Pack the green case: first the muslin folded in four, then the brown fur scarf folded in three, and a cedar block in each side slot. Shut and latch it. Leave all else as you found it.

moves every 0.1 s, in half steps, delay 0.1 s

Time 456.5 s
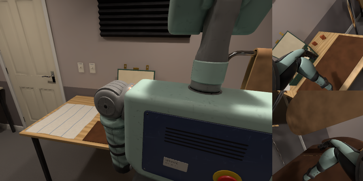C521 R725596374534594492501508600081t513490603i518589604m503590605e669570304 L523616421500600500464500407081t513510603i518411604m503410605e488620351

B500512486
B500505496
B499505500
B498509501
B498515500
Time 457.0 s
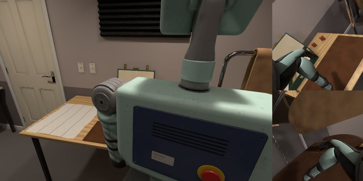C521 R723598369533594491505508600081t513490603i518589604m503590605e660570300 L523616423499600500461500408081t513510603i518411604m503410605e482620357

B497521500
B496526500
B496531499
B495536498
B494540498
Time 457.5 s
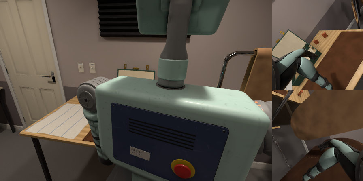C521 R708597373533594490505508600081t513490603i518589604m503590605e648569303 L508616427500600500461500408081t513510603i518411604m503410605e470620360

B494544499
R495494498 B493549499
B492553498
B492557498
B492559498
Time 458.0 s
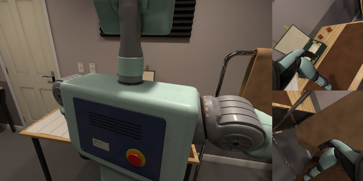C521 R683597378533594490506508599081t513490603i518589604m503590605e623569308 L483616434500600500460500408081t513510603i518411604m503410605e445620367

B491562498
B491565498
B491567497
B490569497
B489570498
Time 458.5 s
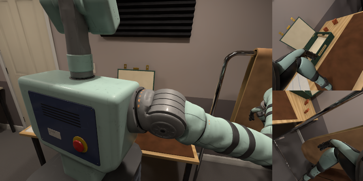C521 R649597386533594490507508599081t513490603i518589604m503590605e588569317 L449616444500600500459500409081t513510603i518411604m503410605e411620377

B490572498
B490572497
B490572497
B490572498
B490571498
